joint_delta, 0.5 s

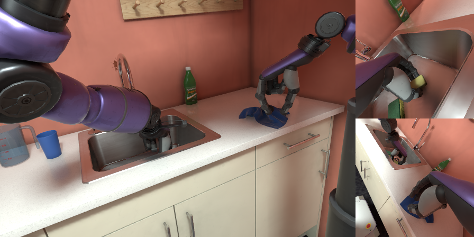R joints -19 14 -25 133 3 -71 2, 417 -148 985, 0 0 -100, 88 47 0, 28, tips 26 55 218, 42 109 220, 11 109 219, -17 70 115, -37 69 104. L joints 27 39 -68 85 19 -33 38, 658 278 768, 0 0 -100, -91 42 0, 46, tips 27 -44 217, 42 -116 220, 11 -116 219, -17 -75 98, -39 -73 89. Torso joints 806. Camera -194 548 1306, 87 -36 -35, -42 -90 -12

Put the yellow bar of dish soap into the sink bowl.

R498500499501498501500500t500500500i500499499m500500500r500500500l501500500 L500499500499499501500505t500504500i500497500m500497500r500500499l501500500
